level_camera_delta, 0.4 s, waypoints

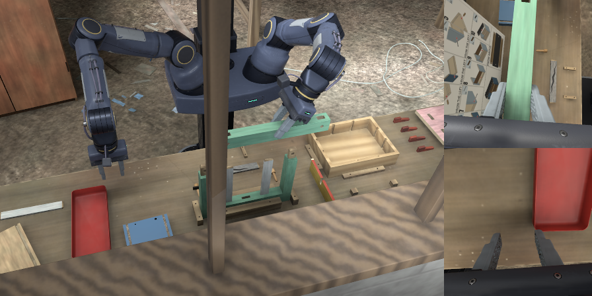R -340 1037 888, -3 100 -1, -95 -3 -31, 48. L 155 796 844, -48 87 -13, -26 0 96, 32. Base. Camera 1143, 1 72 70, 100 -1 0

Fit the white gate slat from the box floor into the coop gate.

R402500475505454525503 L500499500500500500468 B500500500
